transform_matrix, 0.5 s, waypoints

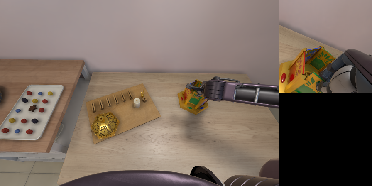R 446 -295 139, 5 -1 -100, 84 -54 4, 0, tips 13 32 105, 21 43 106, 6 44 106, -8 36 47, -18 35 43. Base. Head 0 56. Camera 122 -3 632, 56 0 -83, 0 -100 0
matrix: 0.536 0.843 0.046 0.446 0.844 -0.536 -0.007 -0.295 0.019 0.042 -0.999 0.139; gripper: 0.000; thumb: 0.013 0.032 0.105; index: 0.021 0.043 0.106; middle: 0.006 0.044 0.106; ring: -0.008 0.036 0.047; little: -0.018 0.035 0.043
base: 0.000 0.000 0.000
head: -0.001 0.976

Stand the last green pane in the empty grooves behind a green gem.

matrix: 0.536 0.843 0.047 0.446 0.844 -0.536 -0.007 -0.295 0.020 0.043 -0.999 0.113; thumb: 0.016 0.047 0.100; index: 0.020 0.040 0.105; middle: 0.005 0.037 0.102; ring: -0.009 0.036 0.047; little: -0.018 0.035 0.042
